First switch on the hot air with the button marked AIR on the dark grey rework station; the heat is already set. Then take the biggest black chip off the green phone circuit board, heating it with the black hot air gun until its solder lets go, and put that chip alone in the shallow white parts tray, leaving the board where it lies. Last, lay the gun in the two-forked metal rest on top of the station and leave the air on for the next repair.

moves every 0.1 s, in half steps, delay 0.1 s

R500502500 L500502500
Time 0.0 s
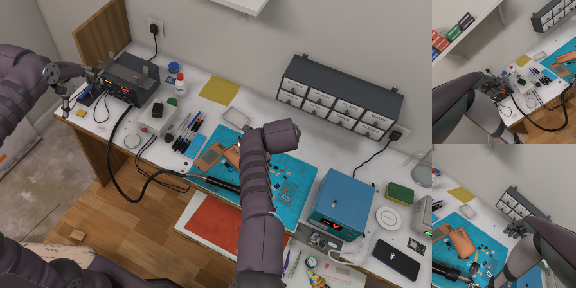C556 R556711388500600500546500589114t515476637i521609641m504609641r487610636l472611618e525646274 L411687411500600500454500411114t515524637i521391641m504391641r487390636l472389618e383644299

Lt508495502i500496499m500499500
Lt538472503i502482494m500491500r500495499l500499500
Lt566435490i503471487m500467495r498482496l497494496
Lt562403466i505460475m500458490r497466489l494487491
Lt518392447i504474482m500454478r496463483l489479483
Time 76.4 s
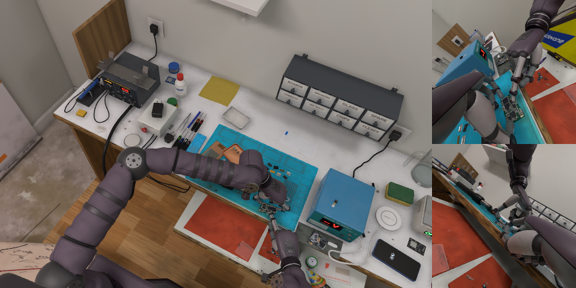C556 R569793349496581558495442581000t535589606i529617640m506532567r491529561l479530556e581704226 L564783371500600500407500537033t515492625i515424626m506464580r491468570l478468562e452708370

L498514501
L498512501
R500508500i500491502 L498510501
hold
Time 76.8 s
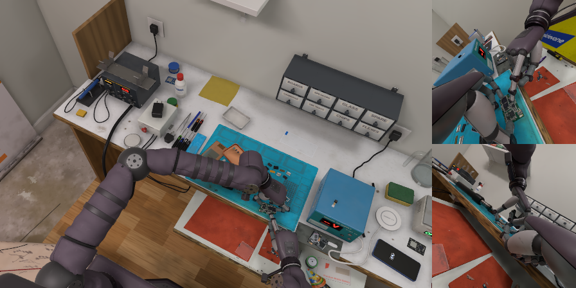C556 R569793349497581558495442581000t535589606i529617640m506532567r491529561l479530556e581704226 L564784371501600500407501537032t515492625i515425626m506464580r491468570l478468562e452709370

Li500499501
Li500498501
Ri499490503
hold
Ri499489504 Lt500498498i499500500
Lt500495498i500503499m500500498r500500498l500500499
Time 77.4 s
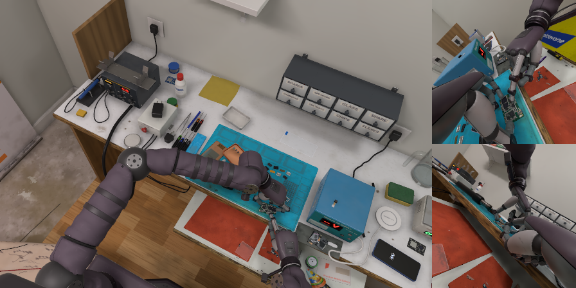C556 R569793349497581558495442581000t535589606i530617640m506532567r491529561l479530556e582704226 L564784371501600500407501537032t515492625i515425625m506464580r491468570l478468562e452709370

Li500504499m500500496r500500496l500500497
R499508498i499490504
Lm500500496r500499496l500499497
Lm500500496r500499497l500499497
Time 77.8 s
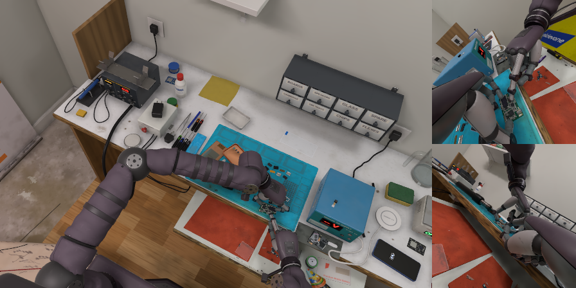C556 R569793349497581558495442581000t535589606i530618640m506532567r491529561l479530556e582704226 L564785371501600500407501537030t515490623i515427624m506464576r491468566l478468560e452709370

Ri499490503 Lr500499497l500499497
Ri499491503 Lm501500496r500499497
Ll500499498
hold
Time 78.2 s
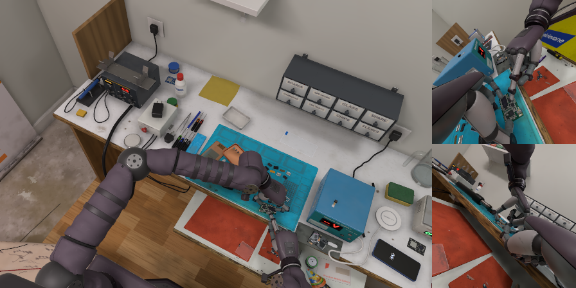C556 R569793349497581558495442581000t535589606i529618641m506532567r491529561l479530556e581704225 L564785371501600500407500537030t515490623i515427624m507464571r491466562l478467556e452709370

hold
Ri499491502
hold
Ri499490502 L499504498499502498500
L497504499498502497500
hold
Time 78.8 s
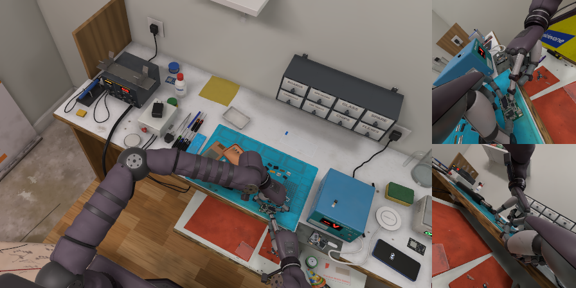C556 R569793349496581558495442581000t535589606i529618640m506532567r491529561l479530556e582704226 L564785371501600500407501537030t515490623i515426625m507464570r491466561l478466555e452709370

Ri499489503 L498502501498500497500
L500502500498500497500
Ri499489504 L500502500497500495500
Ri499488504 Lt500500499i500500498m499500508r500501507l500501506
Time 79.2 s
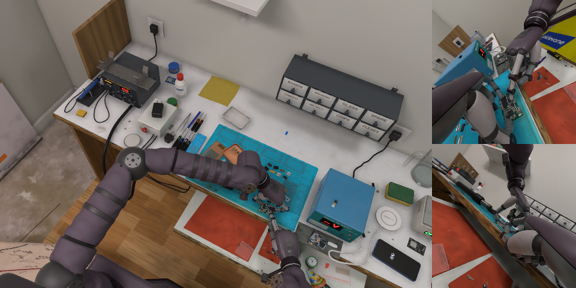C556 R569793349496581558495442581000t535589606i529617640m506532567r491529561l479530556e582704226 L564785371503600499407503537030t515490623i515426625m507464570r491466561l478466555e450710371

L500502500500500496500
Ri500490504 Lt499500499i500500498m499500508r500501507l500501506
Lt500499499m500500504r500501504l500501503
Lr500501502
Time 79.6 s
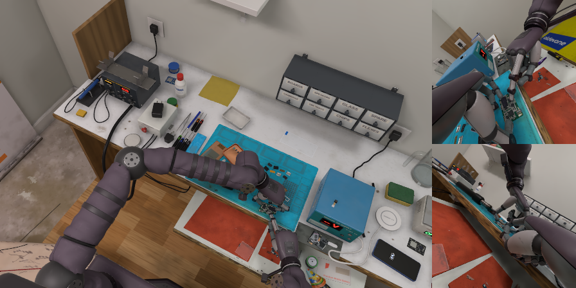C556 R569793349497581558495442581000t535589606i530618640m506532567r491529561l479530556e582704226 L564785371505600498407505537030t514491622i515426623m506465579r491467569l478468562e449710372

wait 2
Ri499490503
hold
L501502497t501499499
hold
L502502496500500504500
L502502496501500506500t501499500
L502504496503500510500
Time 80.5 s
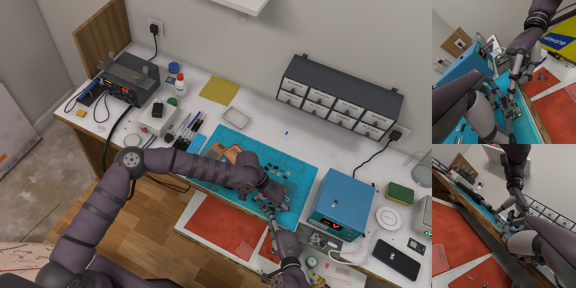C556 R569793349497581558495442581000t535589606i529617641m506532567r491529561l479530556e581704225 L564785371504600498407505537030t515490622i515426623m506465580r491468570l478468563e449710372

hold
Ri499490502 L499504503503500505500
L498504504t499501500
hold
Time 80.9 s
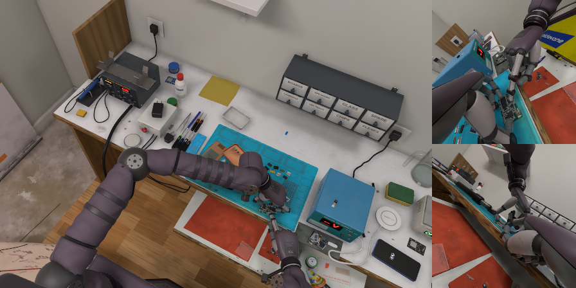C556 R569793349496581558495442581000t535589606i529617640m506532567r491529561l479530556e582704225 L564785370500600500407500537029t516489622i515426623m506465580r491468570l478468563e452709370

L497502502
Ri500489503
L496502500
Ri499489504
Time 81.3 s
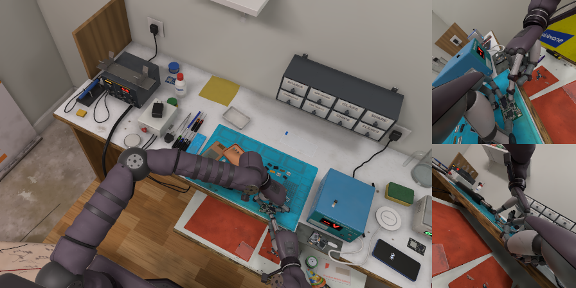C556 R569793349497581558495442581000t535589606i529617640m506532567r491529561l479530556e582704226 L564785370500600500407500537030t515490622i515426623m506465580r491468570l478468563e452709370

Ri499490504
hold
Li500502500
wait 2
Li501502500
L499502503499500498500i501503500
L498502504498500497500
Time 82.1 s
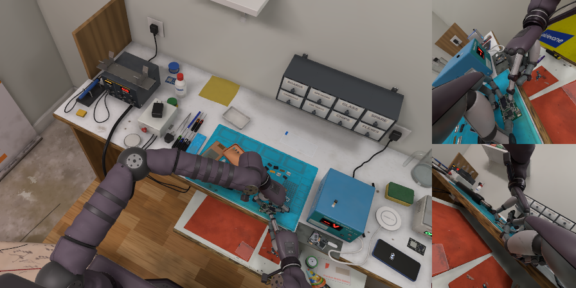C556 R569793349496581558495442581000t535589606i530617640m506532567r491529561l479530556e581704225 L564785370500600500407500537030t515490622i515425623m506465580r491468570l478468563e452709370

L497502502
Ri499490503 L497502502498500497500
L498502501498500497500
L498502501497500495500
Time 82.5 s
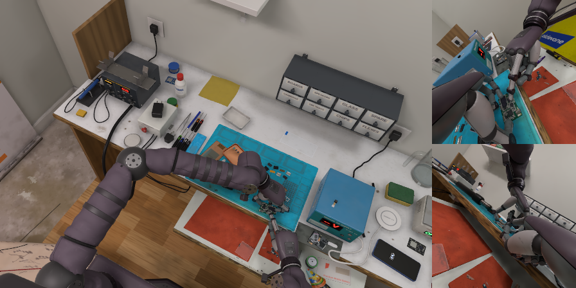C556 R569793349496581558495442581000t535589606i530617640m506532567r491529561l479530556e582704225 L564785370502600499407502537030t515490622i515425624m506465580r491468570l478468563e451709371

hold
L497500502500500496500i500504498
L497500502500500496500
hold
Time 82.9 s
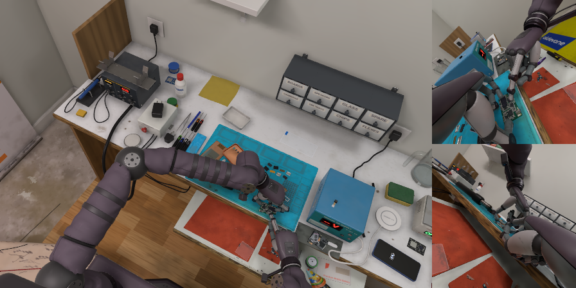C556 R569793349496581558495442581000t535589606i529617640m506532567r491529561l479530556e581704225 L564785370504600498407505537030t515490622i515426624m506465580r491468570l478468563e450710371

hold
hold
Li501503499
hold
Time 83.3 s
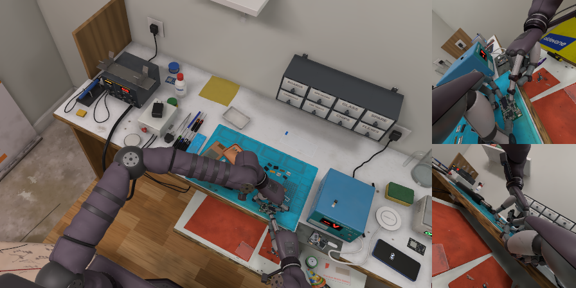C556 R569793349496581558495442581000t535589606i529617640m506532567r491529561l479530556e582704225 L564785370506600498407506537030t515490622i515426623m506465580r491468570l478468563e449710372

hold
L498504501501500502500
Ri499491503
L498502501500498504500
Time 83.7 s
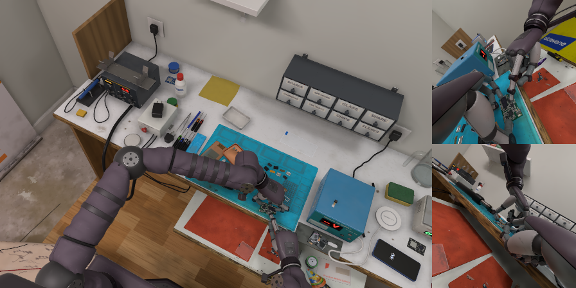C556 R569793349496581558495442581000t535589606i529617640m506532567r491529561l479530556e581704225 L564785370506600498407506537030t515490622i515426623m506465580r491468570l478468563e449710372

L497502502501498506500
L497500502502496508500i500504500
L498502501504496507500
L498502501504494507500i500504500
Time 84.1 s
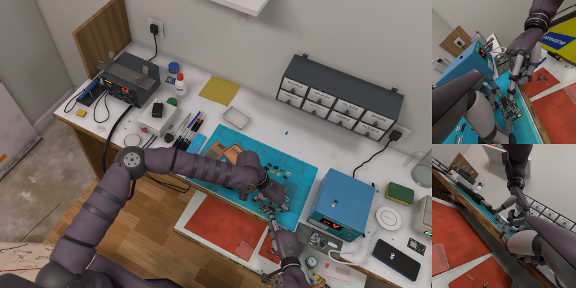C556 R569793349496581558495442581000t535589606i529618640m506532567r491529561l479530556e581704225 L564784370503600499407503536030t515490622i515426623m506465580r491468570l478468563e450709371

L498502501503494505500
L497500502501494506500
L497500502501494506500
L498500501501494506500
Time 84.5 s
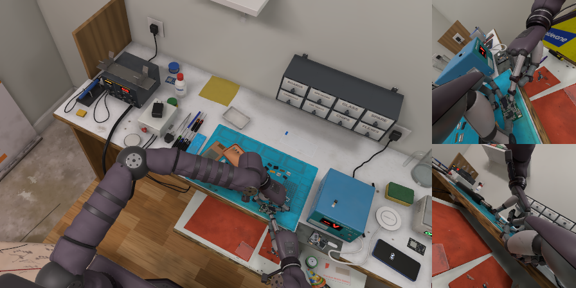C556 R569793349496581558495442581000t535589606i530618640m506532567r491529561l479530556e582704225 L564784370499600500406499533030t515490622i515426623m506465580r491468570l478468563e452706370

L502500499502492503500i500498500
L500502500501488502500i500497500
L500502500
hold
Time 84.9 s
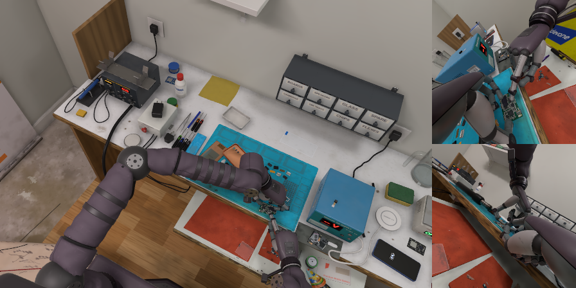C556 R569793349496581558495442581000t535589606i529618640m506532567r491529561l479530556e581704225 L563784371496600501404496529029t515490622i515428623m506465580r491468570l478468563e453704368

hold
hold
R500502500500500500500
hold
hold
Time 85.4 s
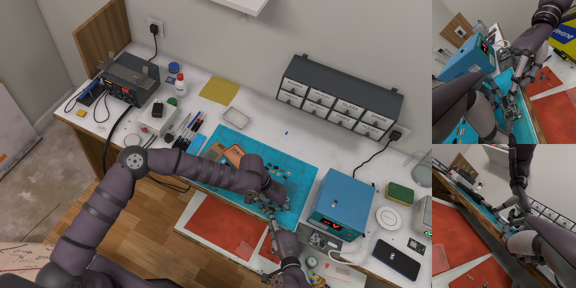C556 R569793349496581558495441581000t535589606i529617640m506532567r491529561l479530556e581705225 L564784370496600501404496527029t515490622i515427623m506465580r491468570l478468563e453703368

hold
Ri500492502
Ri500493502
hold
Ri499494502 L502504499499504498500
L503504498499508498500
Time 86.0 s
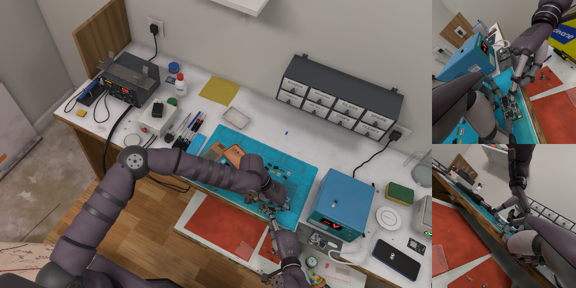C556 R569792349496581559495441581000t535589606i530616641m506532567r491529561l479530556e581705225 L564784370497600501404496527029t515490622i515427623m506465580r491468570l478468563e453703368

Ri499494502 L503506498498514497500
Ri499495502 L503506501498518497500
L501508502
L501508502499508498500
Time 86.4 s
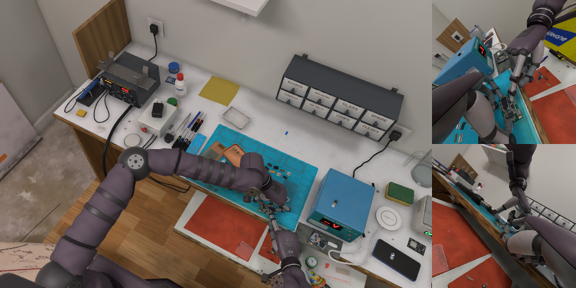C556 R569793349496581559495441581000t535589606i530616641m506532567r491529561l479530556e581705225 L564785370498600500406498534029t515490622i515427623m506465580r491468570l478468563e453706369

Ri499495501 L498506501
hold
L497504502
hold
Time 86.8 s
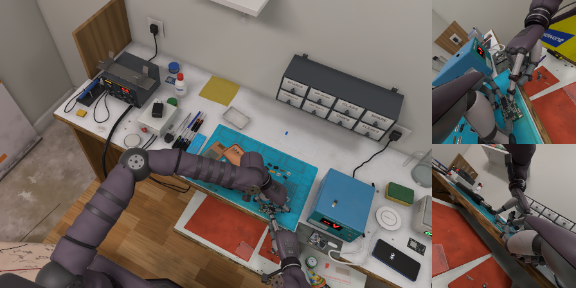C556 R569793349496581559495441581000t535589606i529617640m506532567r491529561l479530556e581705225 L564785370499600500407499536029t515490622i515427623m506465580r491468570l478468563e453708369

L494502501
hold
Ri499496502
L498504501499500498500
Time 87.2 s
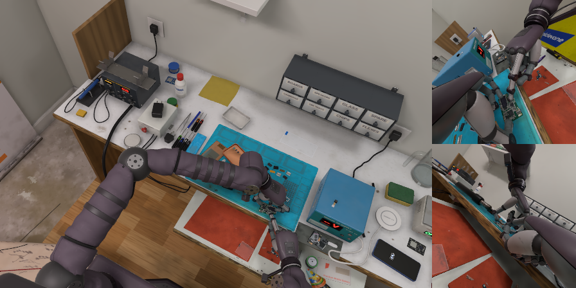C556 R569793349496581559495441581000t535589606i529617640m506532567r491529561l479530556e582705225 L564785370499600500407499536030t515490622i515426623m506465580r491468570l478468563e452708370

hold
L498502501500500496500
L497502502499500494500
Ri499496501 L497500502
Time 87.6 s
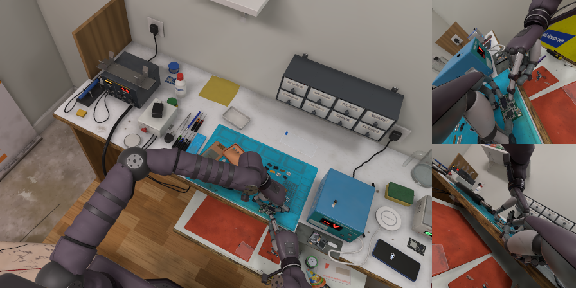C556 R569793349496581559495441581000t535589606i529617641m506532567r491529561l479530556e581705225 L564785370500600500407500536030t515490622i515426623m506465580r491468570l478468563e452708370

L497500502497500495500
L498500501497500495500
L500500500497500495500
L500500500497500495500
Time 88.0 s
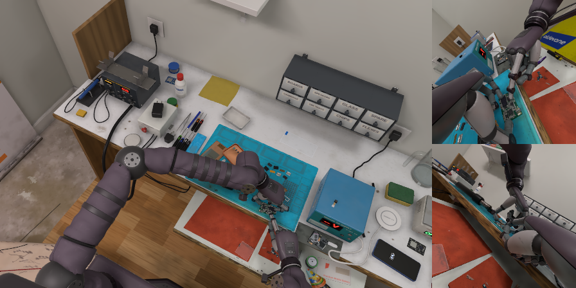C556 R569793349496581559495441581000t535589606i529617640m506532567r491529561l479530556e581705225 L564785371503600499407504536030t515490622i515427623m506465580r491468570l478468563e450709371

hold
Ri500496501
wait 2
L500500500501500502500t502502503i500498504
L500498500503500505500
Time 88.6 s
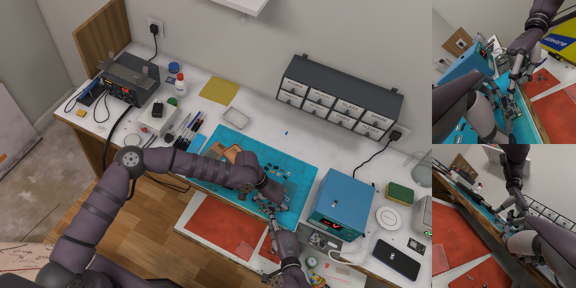C556 R569793349496581559495441581000t535589606i530617640m506532567r491529561l479530556e581705225 L564785370505600497407506536030t515490622i515427623m506465580r491468570l478468563e449709372

L502496499504500507500i500498503
Ri499496502 L501496497505500509500
L501500497t499501501
L499504498
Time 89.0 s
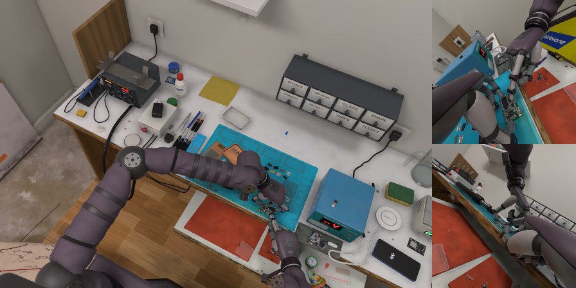C556 R569793349496581559495441581000t535589606i530618640m506532567r491529561l479530556e581705225 L564784370502600499407502536033t517492625i515424627m506465580r491468570l478468563e451708370

L498510501499500503500
L500510500t499500500
hold
hold
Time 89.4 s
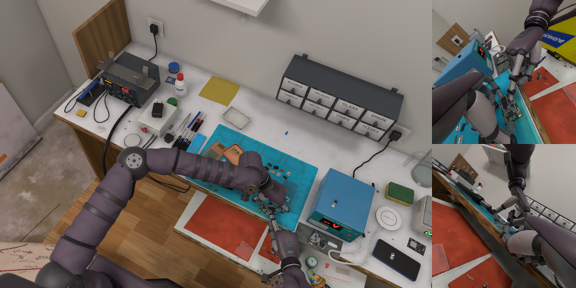C556 R569793349496581559495441581000t535589606i529617640m506532567r491529561l479530556e581705225 L564784370500600500407500536033t515492626i515425626m506465580r491468570l478468563e452708370

L498508501t501500500
hold
Li499498501
Lt501499500
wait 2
Lt499498498i500500501
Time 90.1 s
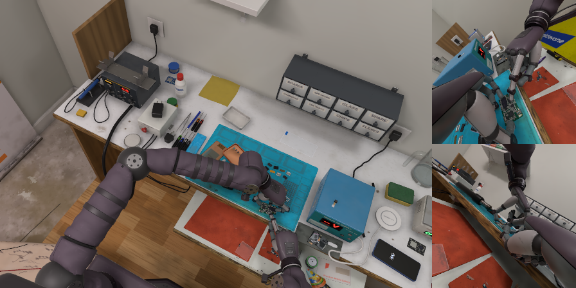C556 R569793349496581559495441581000t535589606i529618640m506532567r491529561l479530556e581705225 L564784370500600500407500536032t516492625i515425626m506465580r491468570l478468563e452708370

Lt499497500i500503499m500500498r500500498l500500499
Ri500496501 Lt499497501m500500496r500500496l500500497
Lt500497500i501504498
Lm500500496r500500496l500500497
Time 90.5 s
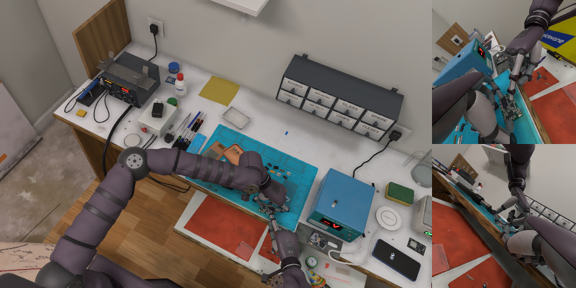C556 R569793349496581559495441581000t535589606i529617640m506532567r491529561l479530556e581705225 L564785370500600500407500536030t515490625i515426625m506465577r491468567l478468561e452708370

Lm500500496r500499496l500499497
Lm500500496l500499497
Lm500500496r500499498l500499497
L497506499m500499497r500498498l500499498
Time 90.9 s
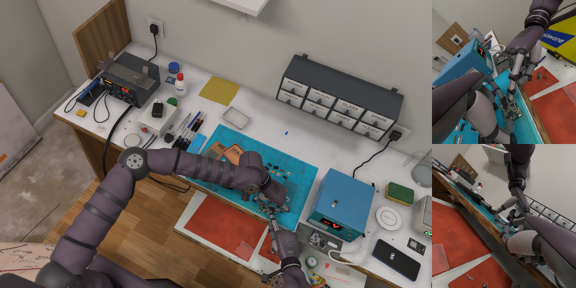C556 R569793349496581559495441581000t535589606i530617640m506532567r491529561l479530556e581705225 L564785370500600500407500536030t516490624i515426625m506465572r491467563l478467557e452708370

L496506500
hold
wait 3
L497504499499500498500
Ri499497502 L496504500500500496500
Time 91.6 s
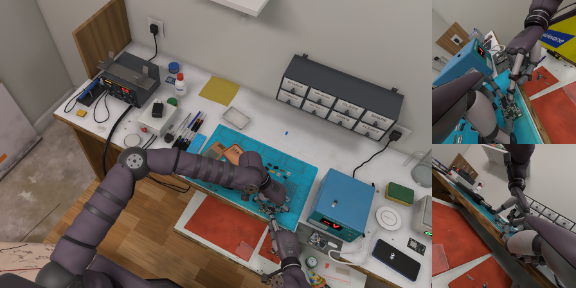C556 R569793349496581559495441581000t535589606i530617640m506532567r491529561l479530556e581705225 L564785370500600500407500536030t515490624i515426624m506464570r491465561l478466556e452708370

hold
L497504502500500496500t500501499i500501498m500500508r500501507l500501506
Ri499497501 L497504502498500497500t498500498i499501498
Ri499496501 L497502502497500495500t498500498m500500507r500501507l500501506
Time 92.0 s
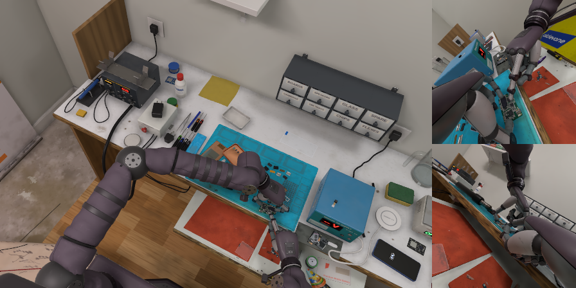C556 R569793349496581559495441581000t535589606i530618641m506532567r491529561l479530556e581705225 L564785370502600500407502536030t515490624i515425624m506464574r491466565l478467559e451708370

L498502501497500495500t499500498m500501504r500502504
Ri499497501 Lt501500499l500501501
Ri499497501 L499500498498500497500i501502499r500501501
hold
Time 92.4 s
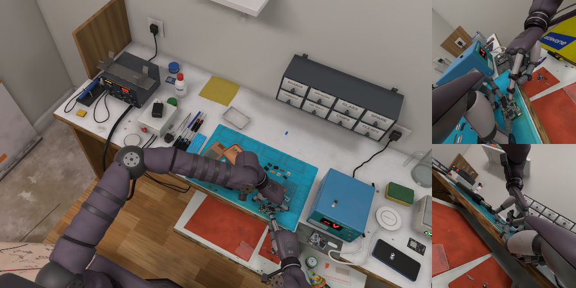C556 R569793349496581559495441581000t535589606i529618640m506532567r491529561l479530556e581705225 L564785370504600498407505536030t514490622i514425623m506465580r491468571l478468563e449708371

Lt501500500
L498502501
hold
Ri500496501 Li500499501
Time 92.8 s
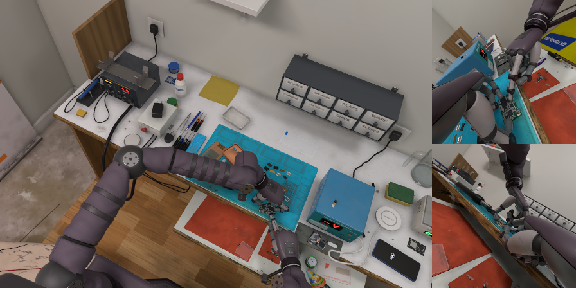C556 R569793349496581559495441581000t535589606i529618640m506532567r491529561l479530556e581705225 L564785370505600498407506536029t515490622i515427622m506465580r491468570l478469562e449708371

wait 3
L500500500501500502500t502502502i500499502
L500498500503498505500
L500496500503498510500i500499502
L500496500504496511500t500501501
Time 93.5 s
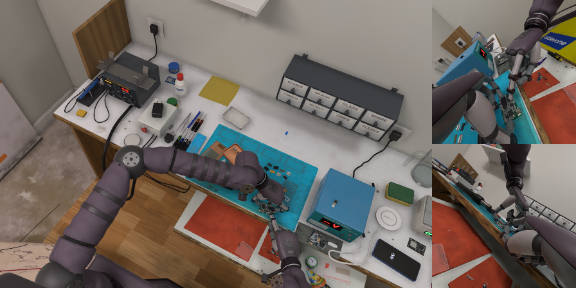C556 R569793349496581559495441581000t535589606i530618640m506532567r491529561l479530556e581705225 L564784370503600499407504536031t517491624i515425625m506465580r491468570l478469562e449708371

L500498500503498510500t499500500
L498502501t498500501
Ri499496501 L498504501
L496504500t499500500
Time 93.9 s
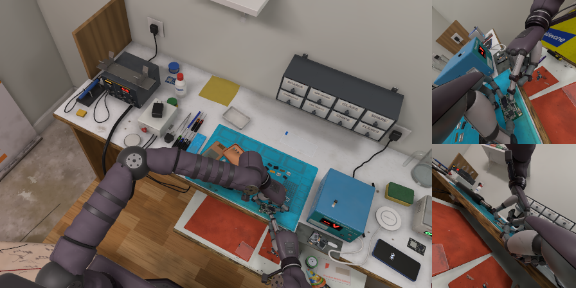C556 R569793349496581559495441581000t535589606i530618640m506532567r491529561l479530556e581705225 L563784370498600500406498535032t516492624i515425625m506465580r491468570l478469562e452706369

L494504501
L492502502
L493502504
Ri499496502 L492502502
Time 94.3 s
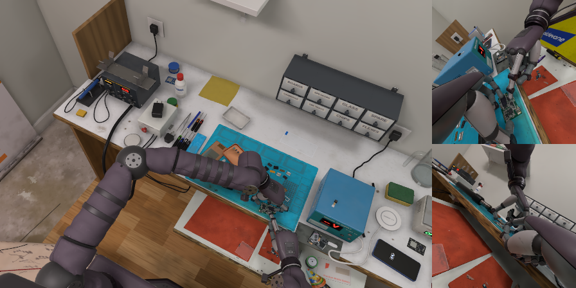C556 R569793349496581559495441581000t535589606i530618640m506532567r491529561l479530556e581705225 L562784371498600500406498535032t515492624i515424626m506465580r491468570l478469562e451706370

L492502502
L492502502i500502499
L493502504
Li500503499
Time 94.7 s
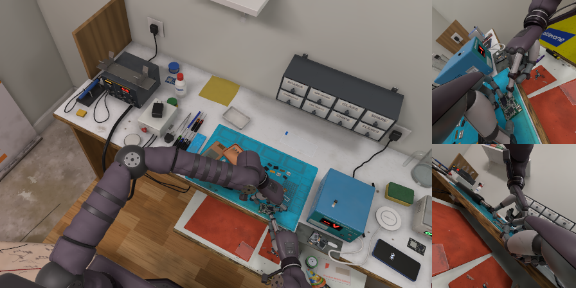C556 R569793349496581559495441581000t535589606i530618640m506532567r491529561l479530556e581705225 L562784371498600500406498535033t515492624i515423626m506465580r491468570l478469562e450706370

L497498502i500503499
L500492500
L502488499i501503499
L503488498i500501500
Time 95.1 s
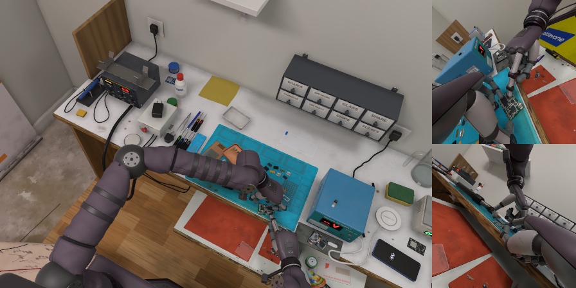C556 R569793349496581559495441581000t535589606i530617640m506532567r491529561l479530556e581705225 L561784371498600500406498535031t515492624i515426625m506465580r491468570l478469562e450705370

L502492499i500499500
hold
hold
hold
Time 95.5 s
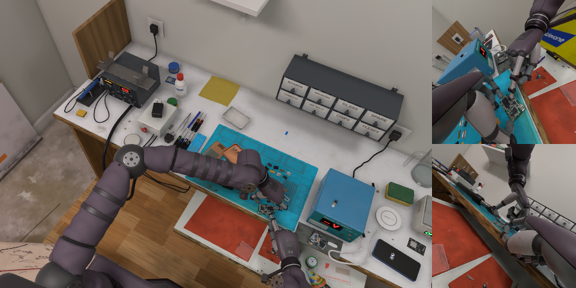C556 R569793349496581559495441581000t535589606i530617640m506532567r491529561l479530556e581705225 L562782371498600500406498535032t515492624i515425625m506465580r491468570l478469562e450704370

hold
R498500501 L498490501500496500500
R500496500 L497478502500490500500e490482499
R500490500 L491460505499482498500
R502484499 L482450508496472498500
R503476494i499499500 L470448515496464498500
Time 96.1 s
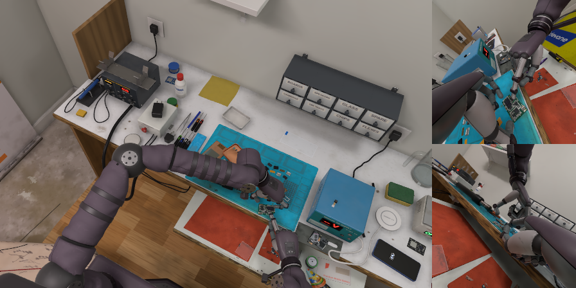C556 R569792349496581559495441581000t535589606i529615641m506532567r491529561l479530556e581704225 L561779371498600500405498530032t515492624i515425625m506465580r491468570l478469562e449702370

R507470484i500502499 L457454521496458498500
R512464470i501503499 L448464526496456498500
R518460459i501503499 L440470528494454497500
R525460448 L438476529494452497500
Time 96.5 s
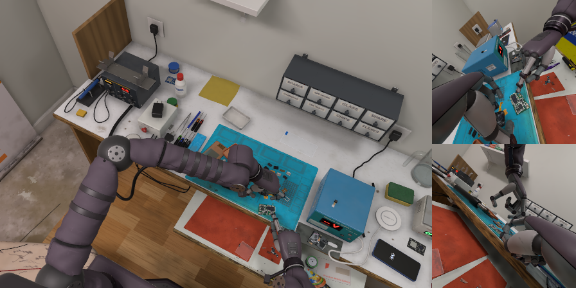C556 R570787346496581558495442581000t535589606i529616641m506532567r491529561l479530556e579701221 L555770374500600498400500508032t515492624i515425625m506465580r491468570l478469562e442689367

R528464442 L437476530494452497500
R532470435 L436478528495452499500e467416447
R530474436 L436476528496452498500e471420443
R524482446 L436478528496452498500e477424437
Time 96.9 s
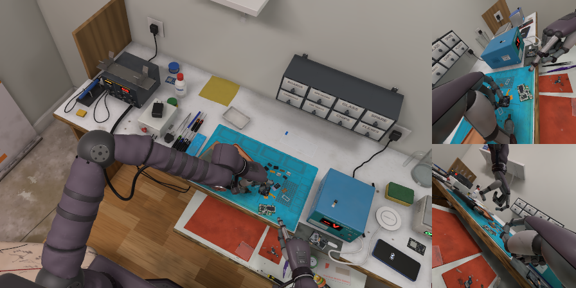C556 R575781337497581558495442581000t535589606i529617640m506532567r491529561l479530556e573702206 L545766379503600495402502480032t515492624i515425625m506465580r491468570l478469562e435674360

R521486460 L437478530495452496500e486426432
R513494479 L435482531494452497500e490434432
L433486532494452497500e488446440
L433492532494452497500
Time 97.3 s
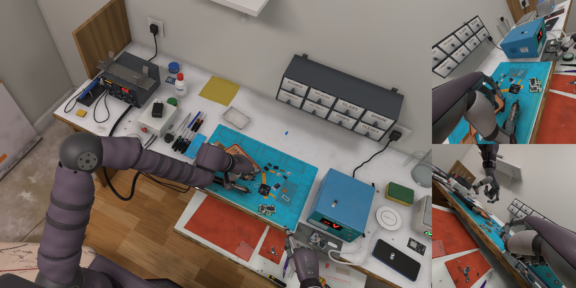C556 R579778329496581558495442581000t535589606i529617640m506532567r491529561l479530556e566716192 L535762384507600494411503454032t515492624i515425625m506465580r491468570l478469562e432661349

R500502500 L431496533494452497500
L431496533494452497500
L431496533495452496500
L431496533496452498500
